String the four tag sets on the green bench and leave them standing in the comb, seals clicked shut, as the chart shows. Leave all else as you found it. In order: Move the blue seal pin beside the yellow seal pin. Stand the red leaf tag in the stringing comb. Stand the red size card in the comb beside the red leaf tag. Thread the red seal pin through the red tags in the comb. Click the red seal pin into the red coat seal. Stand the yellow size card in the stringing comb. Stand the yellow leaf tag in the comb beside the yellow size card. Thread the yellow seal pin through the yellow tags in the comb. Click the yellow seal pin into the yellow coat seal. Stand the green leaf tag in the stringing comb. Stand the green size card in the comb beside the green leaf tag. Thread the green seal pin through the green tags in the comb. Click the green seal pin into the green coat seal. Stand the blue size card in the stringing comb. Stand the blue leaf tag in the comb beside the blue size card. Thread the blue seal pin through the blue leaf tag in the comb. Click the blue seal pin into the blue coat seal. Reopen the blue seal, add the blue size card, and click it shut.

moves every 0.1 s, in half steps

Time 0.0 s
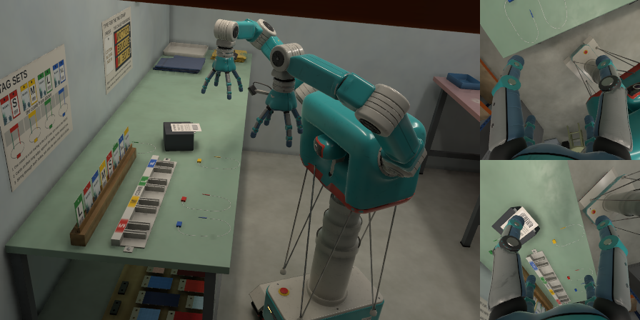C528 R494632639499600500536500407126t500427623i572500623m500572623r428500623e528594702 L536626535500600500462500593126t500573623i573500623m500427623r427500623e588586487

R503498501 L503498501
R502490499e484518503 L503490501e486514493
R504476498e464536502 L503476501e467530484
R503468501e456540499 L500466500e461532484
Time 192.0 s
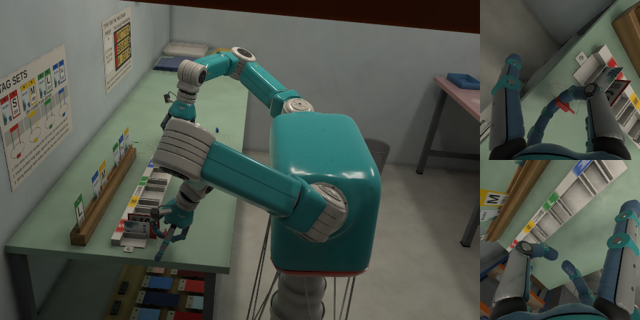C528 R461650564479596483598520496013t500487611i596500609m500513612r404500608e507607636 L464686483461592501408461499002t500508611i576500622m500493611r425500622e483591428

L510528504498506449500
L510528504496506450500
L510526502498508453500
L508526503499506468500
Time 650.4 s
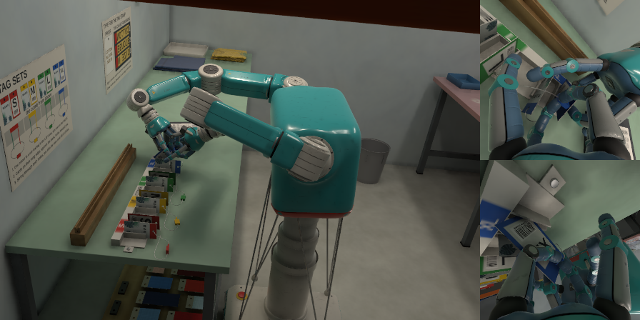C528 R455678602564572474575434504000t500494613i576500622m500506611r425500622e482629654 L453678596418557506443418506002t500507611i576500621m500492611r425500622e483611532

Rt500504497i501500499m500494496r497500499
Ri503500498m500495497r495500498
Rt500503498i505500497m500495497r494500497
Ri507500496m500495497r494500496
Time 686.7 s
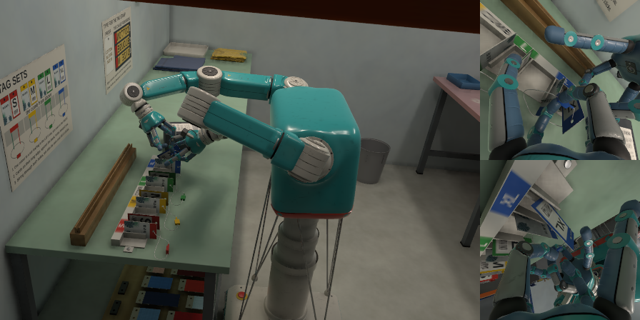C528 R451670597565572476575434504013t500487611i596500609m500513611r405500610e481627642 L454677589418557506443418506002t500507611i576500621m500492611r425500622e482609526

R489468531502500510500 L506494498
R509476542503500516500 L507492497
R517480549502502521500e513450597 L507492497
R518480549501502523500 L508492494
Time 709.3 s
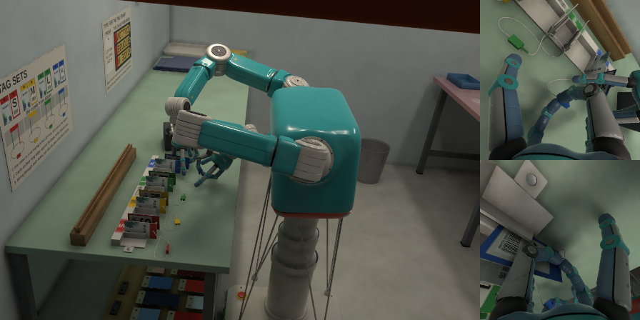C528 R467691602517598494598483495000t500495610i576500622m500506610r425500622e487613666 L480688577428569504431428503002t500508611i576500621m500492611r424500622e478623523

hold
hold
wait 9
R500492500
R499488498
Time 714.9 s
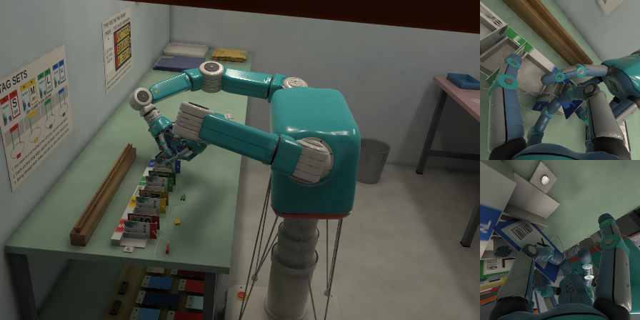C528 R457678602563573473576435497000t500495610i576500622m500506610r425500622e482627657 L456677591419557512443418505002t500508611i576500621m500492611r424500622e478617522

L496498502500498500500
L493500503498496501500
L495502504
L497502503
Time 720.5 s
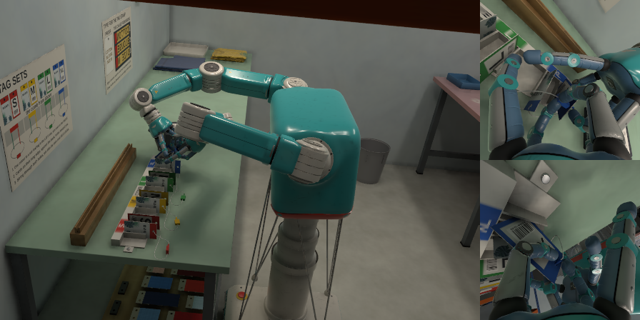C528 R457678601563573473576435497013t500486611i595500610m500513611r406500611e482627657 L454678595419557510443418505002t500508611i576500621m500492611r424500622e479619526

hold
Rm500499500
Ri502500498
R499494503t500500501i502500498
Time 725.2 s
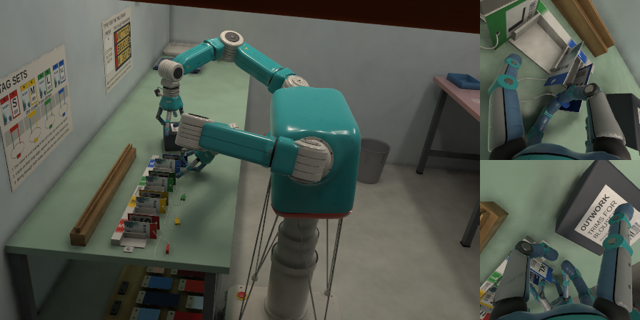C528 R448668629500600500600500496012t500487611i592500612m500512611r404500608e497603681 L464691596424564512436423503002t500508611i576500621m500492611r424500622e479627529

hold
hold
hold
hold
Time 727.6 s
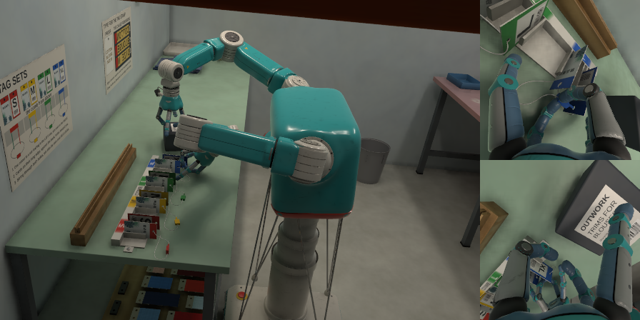C528 R448668629500600500600500496012t500487611i592500612m500512611r404500608e497603681 L464691593424564512436423503002t500508611i576500621m500492611r424500622e478627526

hold
hold
hold
hold
L502498499
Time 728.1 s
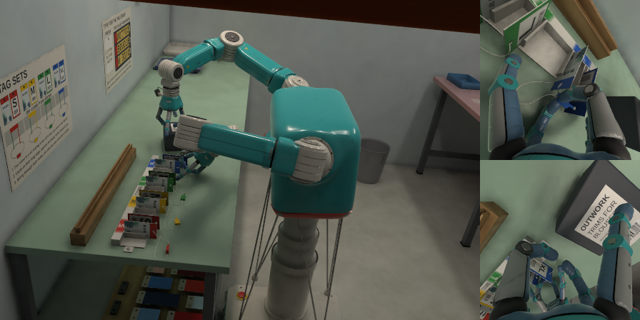C528 R448668629500600500600500496012t500487611i592500612m500512611r404500608e497603681 L464691592424564512436423503002t500508611i576500621m500492611r424500622e478627526

hold
hold
L506498500500494500500
L508498499497488499500e505498517
L510496498497484499500
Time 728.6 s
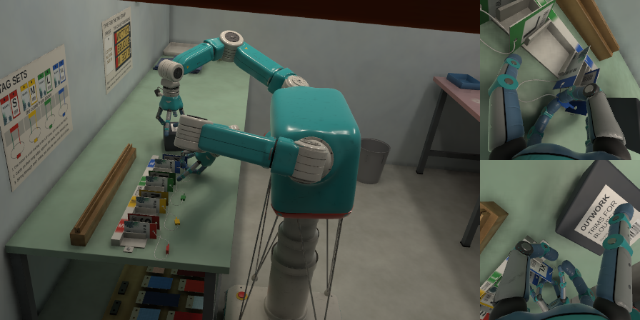C528 R448668629500600500600500496012t500487611i592500612m500512611r404500608e497603681 L465691592424564508435424501002t500508611i576500621m500492611r424500622e479627528

L509496496497480499500
L509498496498478496500
L509498496499480492500
L509500496498482490500
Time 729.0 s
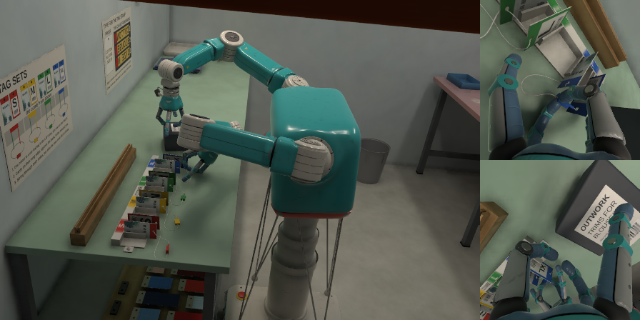C528 R448668629500600500600500496012t500487611i592500612m500512611r404500608e497603681 L466691591426567495434426492002t500508611i576500621m500492611r424500622e480629531

L507500497499482487500
L508500499500484485500
L508498499501486482500
L506500498503488481500
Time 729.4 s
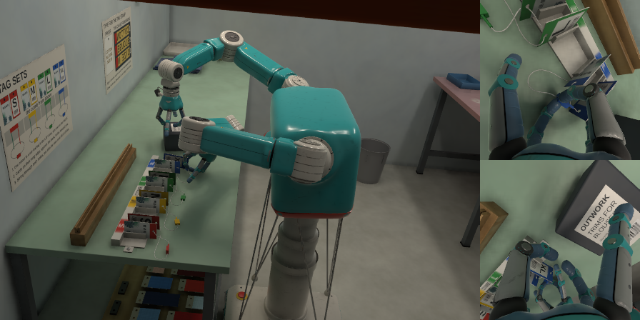C528 R448668629500600500600500496012t500487611i592500612m500512611r404500608e497603681 L468692590435575487427434483002t500508611i576500621m500492611r424500622e480631532

L503500497505490481500
L504500498505492481500
L504502498504494479500
L504502498504496479500
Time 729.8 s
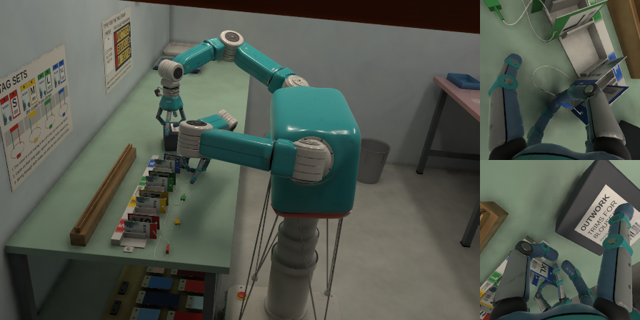C528 R448668629500600500600500496012t500487611i592500612m500512611r404500608e497603681 L469693590446583485420444477002t500508611i576500621m500492611r424500622e479633529

L504504498505496481500
L504504498505498485500
L504502498504500490500
L504500498502500495500
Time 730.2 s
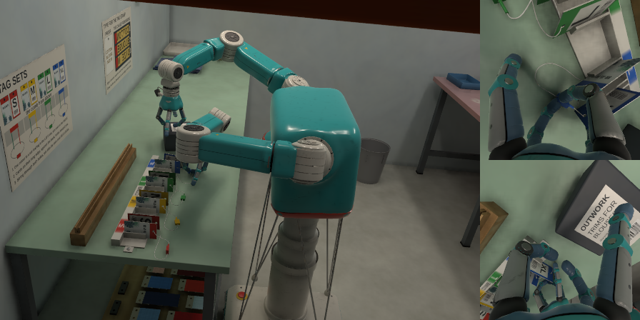C528 R448668629500600500600500496012t500487611i592500612m500512611r404500608e497603681 L470694589459590488414457473002t500508611i576500621m500492611r424500622e478635526

hold
hold
hold
hold
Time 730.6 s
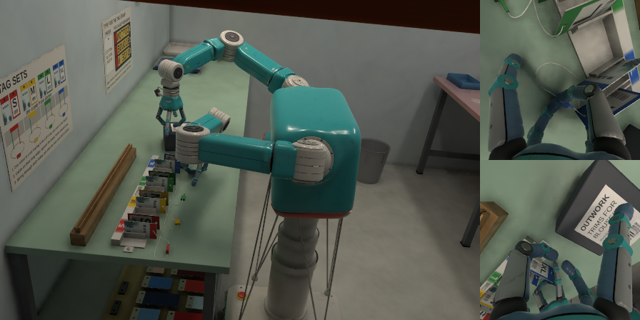C528 R448668629500600500600500496012t500487611i592500612m500512611r404500608e497603681 L470695589460591488413458473002t500508611i576500621m500492611r424500622e478635526

hold
hold
hold
hold
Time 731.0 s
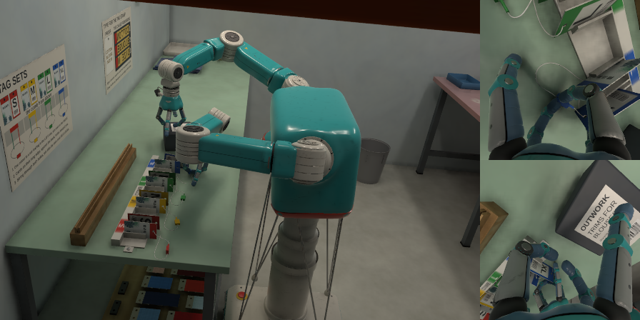C528 R448668629500600500600500496012t500487611i592500612m500512611r404500608e497603681 L470695589460591488413458473002t500508611i576500621m500492611r424500622e478635526

hold
hold
hold
hold
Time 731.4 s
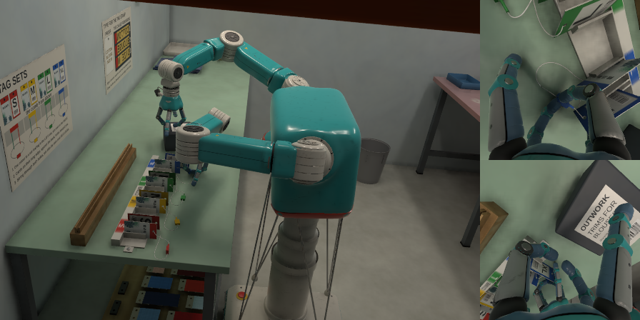C528 R448668629500600500600500496012t500487611i592500612m500512611r404500608e497603681 L470695589460591488413458473002t500508611i576500621m500492611r424500622e478635526

hold
L501498502t500491492m500514488
Lt500497498m500505497
L501498502t500501500m500499500
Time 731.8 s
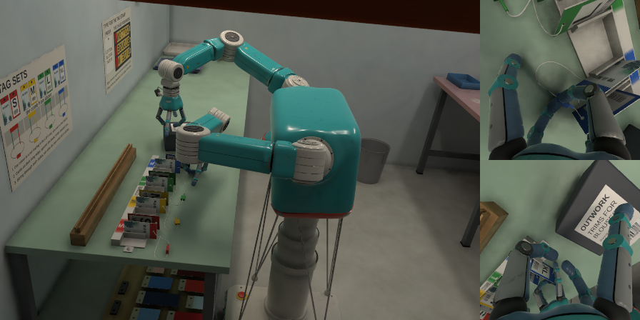C528 R448668629500600500600500496012t500487611i592500612m500512611r404500608e497603681 L470695589460591488413458473002t500508611i576500621m500492611r424500622e478635526

Lt500502500m500498500
L504492500t500504500m500497500
L507484501t500504500m500496500
L510478502t500507500i509500495m500493500r490500494
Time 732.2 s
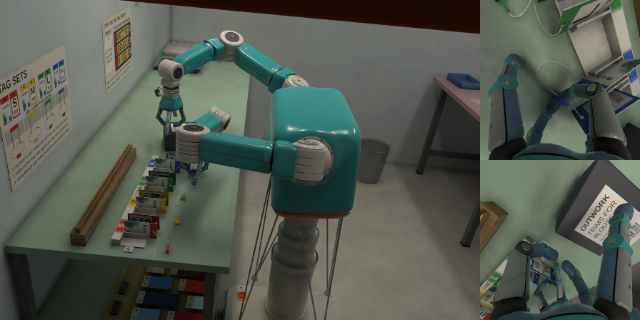C528 R448668629500600500600500496012t500487611i592500612m500512611r404500608e497603681 L470693590460591488413458473009t500512612i576500621m500489612r424500622e478635526

L512474502t500505500i514500492r488500493
L515468500r488500493
L519462499i512500492m500499500r489500493
L524456496i509500494r491500493e502460504
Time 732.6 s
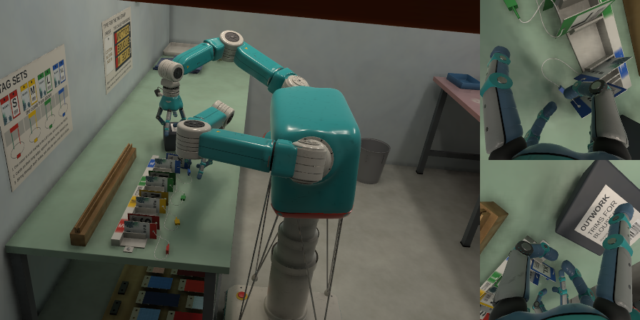C528 R448668629500600500600500496012t500487611i592500612m500512611r404500608e497603681 L473687590460591488413458473019t500516611i589500614m500484612r411500615e478631527

L524454496i507500495r493500494e503446501
L523462497r495500496e504462505
L516474497e502478499
L508486499e501494502
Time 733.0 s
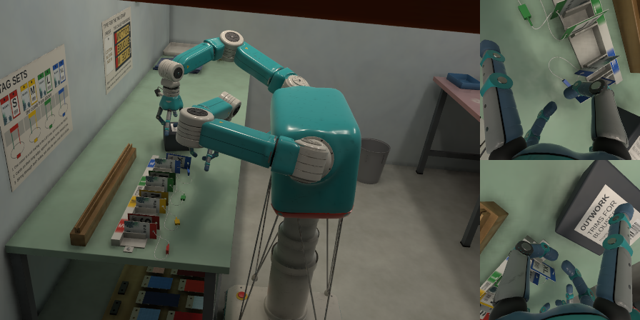C528 R448668629500600500600500496012t500487611i592500612m500512611r404500608e497603681 L478680589460591488413458473019t500517612i596500609m500484612r404500608e479623527

R502498499 Le501498502
hold
hold
hold
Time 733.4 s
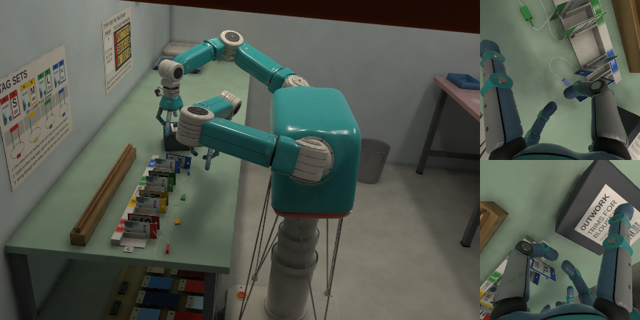C528 R449668629500600500600500496012t500487611i592500612m500512611r404500608e497603681 L478679589460591488413458473019t500517612i596500609m500484612r404500608e479622527

hold
hold
L502496499
hold
hold
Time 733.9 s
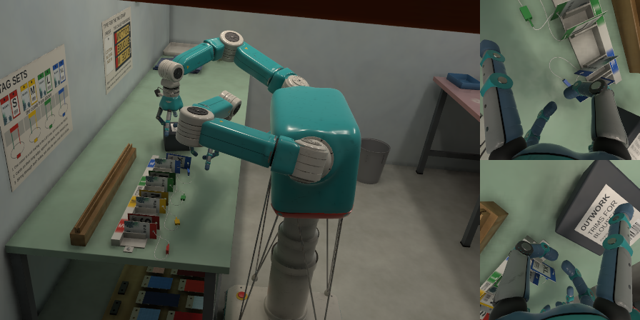C528 R448668629500600500600500496012t500487611i592500612m500512611r404500608e497603681 L478679589460591488413458473019t500517612i596500609m500484612r404500608e479622527

hold
hold
hold
hold
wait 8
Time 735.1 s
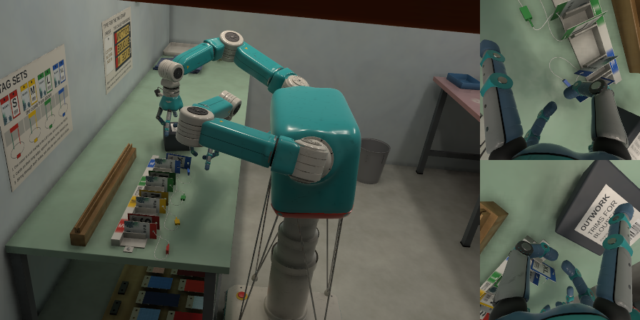C528 R448668629500600500600500496012t500487611i592500612m500512611r404500608e497603681 L478679589460591488413458473019t500517612i596500609m500484612r404500608e479622527

hold
hold
hold
hold
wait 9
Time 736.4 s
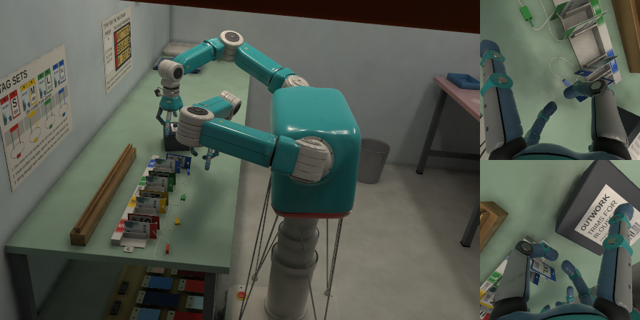C528 R448668629500600500600500496012t500487611i592500612m500512611r404500608e497603681 L478679589460591488413458473019t500517612i596500609m500484612r404500608e479622527

hold
hold
hold
hold
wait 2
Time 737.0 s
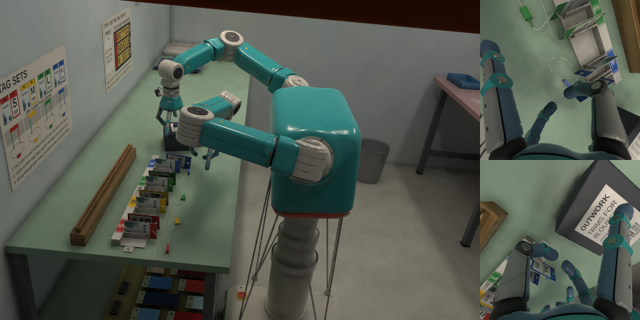C528 R448668629500600500600500496012t500487611i592500612m500512611r404500608e497603681 L478679589460591488413458473019t500517612i596500609m500484612r404500608e479622527

hold
hold
hold
hold
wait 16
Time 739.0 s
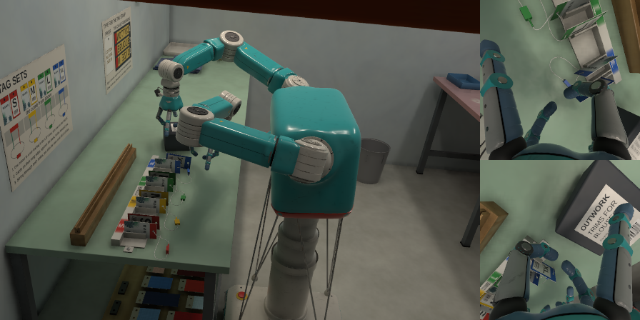C528 R448668629500600500600500496012t500487611i592500612m500512611r404500608e497603681 L478679589460591488413458473019t500517612i596500609m500484612r404500608e479622527

hold
hold
hold
hold
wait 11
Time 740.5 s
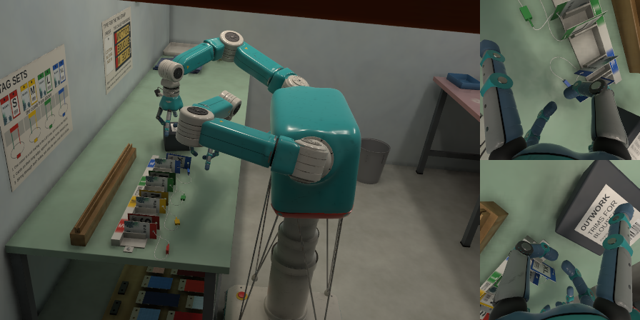C528 R448668629500600500600500496012t500487611i592500612m500512611r404500608e497603681 L478679589460591488413458473019t500517612i596500609m500484612r404500608e479622527

hold
hold
hold
hold
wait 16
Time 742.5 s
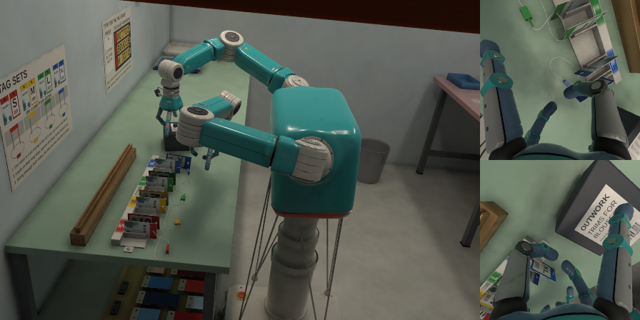C528 R448668629500600500600500496012t500487611i592500612m500512611r404500608e497603681 L478679589460591488413458473019t500517612i596500609m500484612r404500608e479622527

hold
hold
hold
hold
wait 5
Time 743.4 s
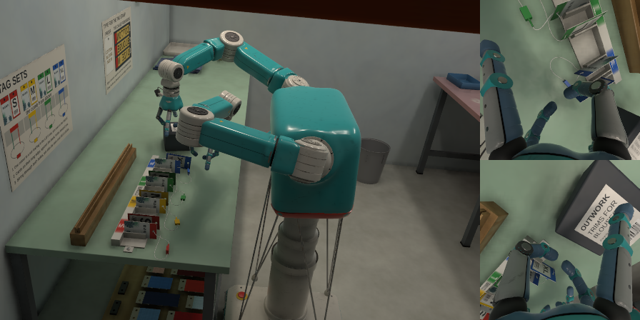C528 R448668629500600500600500496012t500487611i592500612m500512611r404500608e497603681 L478679589460591488413458473019t500517612i596500609m500484612r404500608e479622527

hold
hold
hold
hold
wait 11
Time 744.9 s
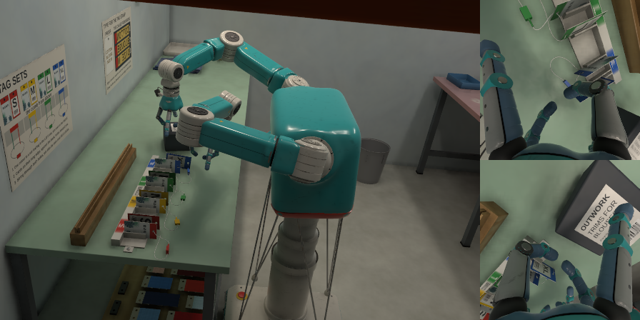C528 R448668629500600500600500496012t500487611i592500612m500512611r404500608e497603681 L478679589460591488413458473019t500517612i596500609m500484612r404500608e479622527

hold
hold
hold
hold
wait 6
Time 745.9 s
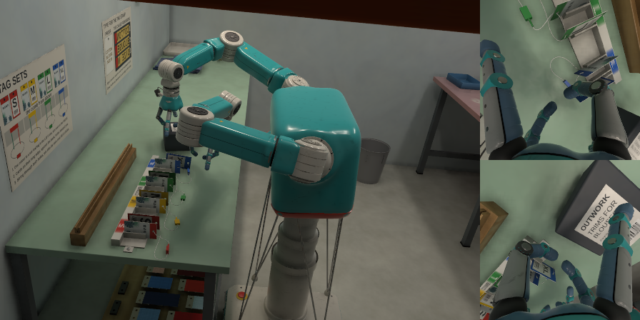C528 R448668629500600500600500496012t500487611i592500612m500512611r404500608e497603681 L478679589460591488413458473019t500517612i596500609m500484612r404500608e479622527

hold
hold
hold
hold
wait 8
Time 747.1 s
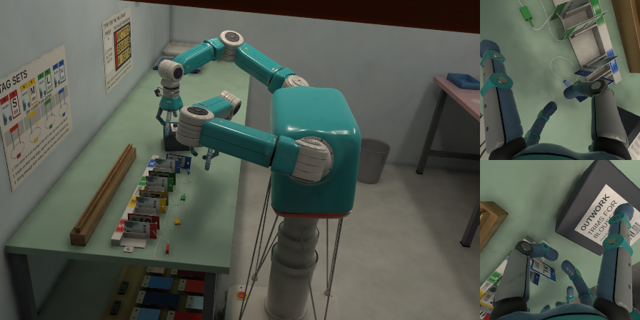C528 R448668629500600500600500496012t500487611i592500612m500512611r404500608e497603681 L478679589460591488413458473019t500517612i596500609m500484612r404500608e479622527

L492508486490512481500t500497500m500503500
L484516472480524463500t500497498m500505497
L482520467478526457500t500497500m500502500
L482520468476526458500t500497498m500505497r501500501e497510493
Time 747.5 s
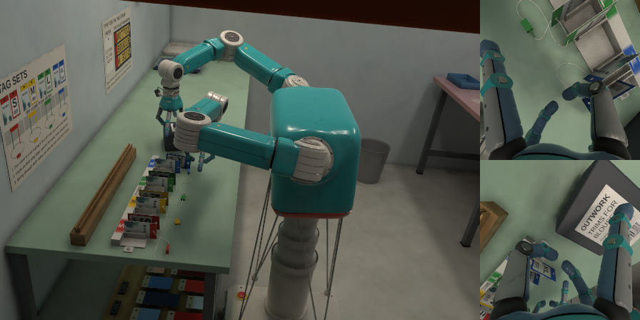C528 R448668629500600500600500496012t500487611i592500612m500512611r404500608e497603681 L475683584479596481403476489013t500514611i596500609m500487610r404500608e478625523

L482518473477524462500t500501501m500499501r501500500e500500500
L482514477482518468500t500500501m500499501e501504502
L486506487490510482500r499500499e501504502
L492500497498504494500r497500497
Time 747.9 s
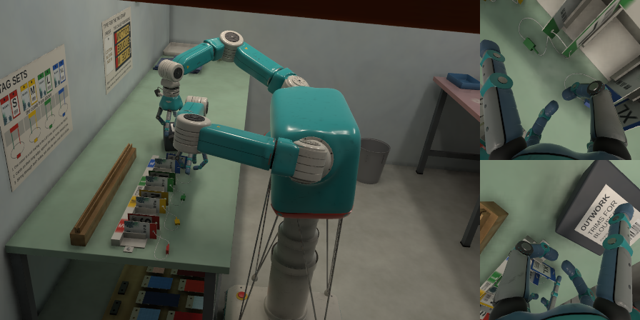C528 R448668629500600500600500496012t500487611i592500612m500512611r404500608e497603681 L472686579498595470400499504013t500513611i596500609m500487611r407500611e478626524

L492498501r497500497
L489498500r497500497
L487498501r498500498
L487496501r498500498
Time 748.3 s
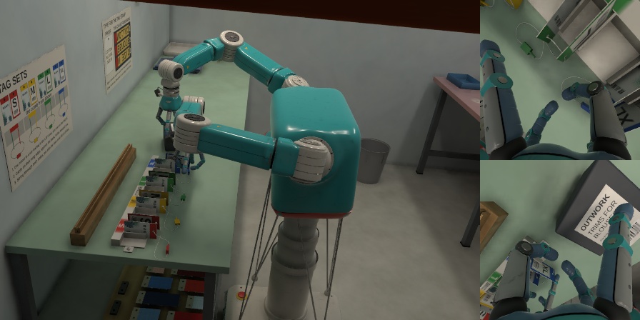C528 R448668629500600500600500496012t500487611i592500612m500512611r404500608e497603681 L469686579498595470400499505013t500513612i596500609m500487611r407500611e478626524

L487496501
L489498500r498500498
L492498501r498500498
L494496500r498500498
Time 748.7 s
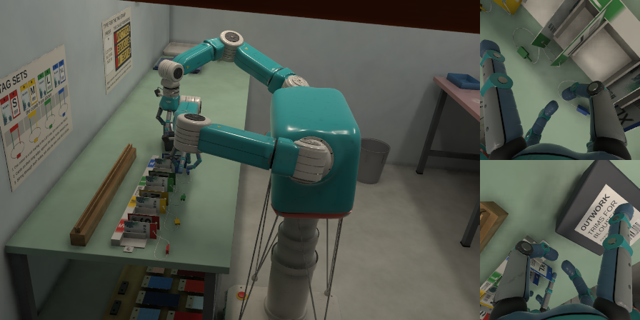C528 R448668629500600500600500496012t500487611i592500612m500512611r404500608e497603681 L467686579498595470400499505013t500513612i596500609m500487611r408500612e478626524

Lr498500498
L500498500r498500498
Lr498500498
hold
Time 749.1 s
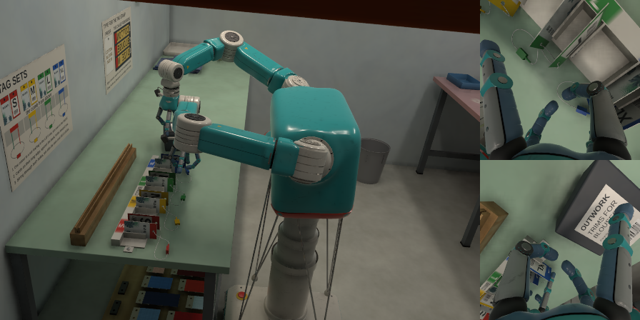C528 R448668629500600500600500496012t500487611i592500612m500512611r404500608e497603681 L466686579498595470400499505013t500513612i596500609m500487611r409500613e478626525

hold
Lr496500497
hold
hold
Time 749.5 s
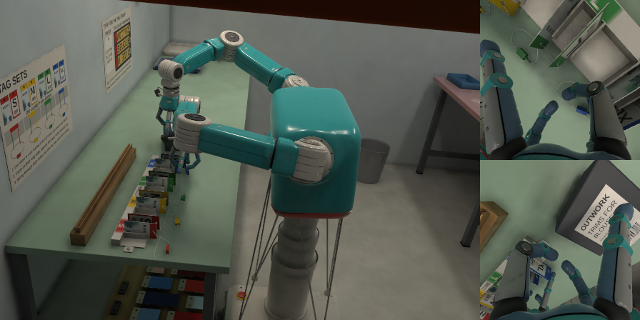C528 R448668629500600500600500496012t500487611i592500612m500512611r404500608e497603681 L466686579498595470400499505013t500513612i596500609m500487611r408500613e478626525

Lr497500497
Lr497500497
Lr497500497
hold
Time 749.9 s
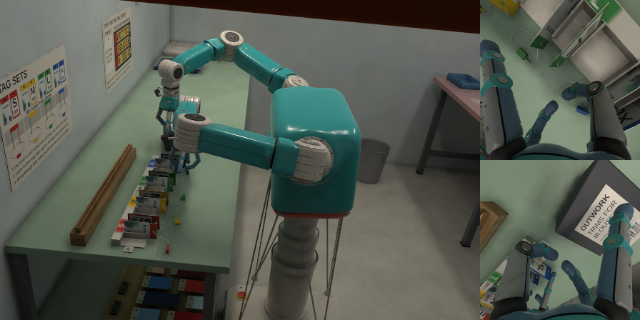C528 R448668629500600500600500496012t500487611i592500612m500512611r404500608e497603681 L466686579498595470400499505013t500513612i596500609m500487611r407500612e478626525

Lr497500497
Lr497500497
hold
hold
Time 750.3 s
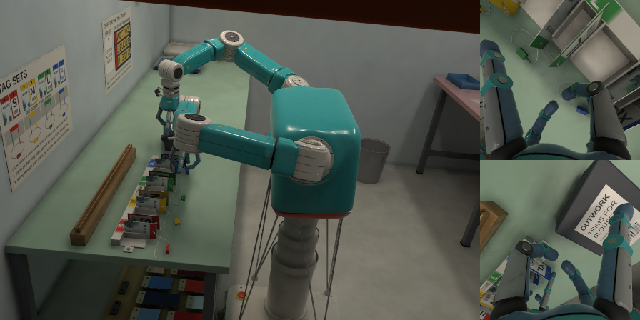C528 R448668629500600500600500496012t500487611i592500612m500512611r404500608e497603681 L466686579498595470400499505013t500513612i596500609m500487611r408500612e478626525

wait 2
L497496499
L494496500
L492498501
L492498501
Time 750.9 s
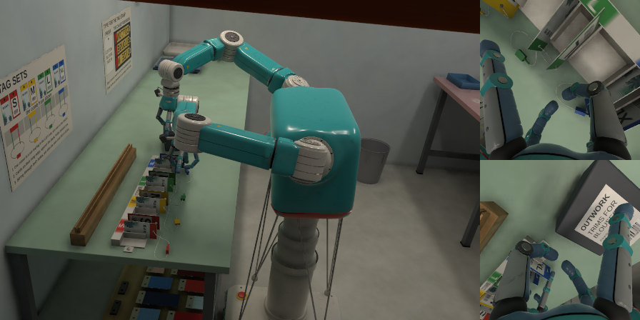C528 R448668629500600500600500496012t500487611i592500612m500512611r404500608e497603681 L464686579498595470400499505013t500513612i596500609m500487611r408500612e478626525

L491498499
L491496499
L494496500
L496498502
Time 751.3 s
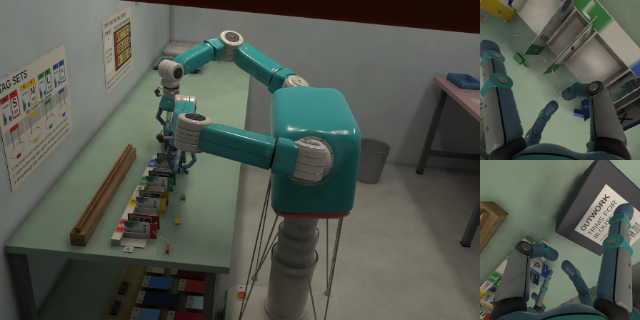C528 R448668629500600500600500496012t500487611i592500612m500512611r404500608e497603681 L462686579498595470400499505013t500513612i596500609m500487611r408500612e478626525

hold
hold
L506496500
L510494498
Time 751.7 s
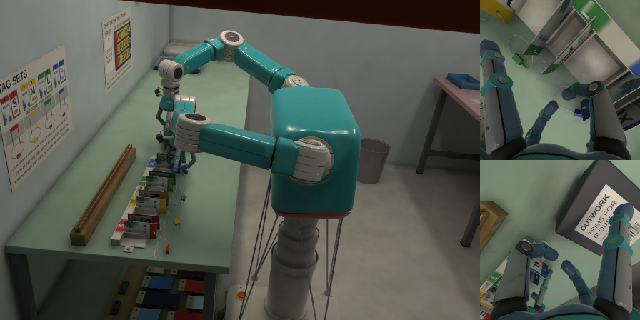C528 R448668629500600500600500496012t500487611i592500612m500512611r404500608e497603681 L462686579498595470400499505013t500513612i596500609m500487611r408500612e478626525

L514492498
L520488496
L522474491e499476487
L523458484e500456485
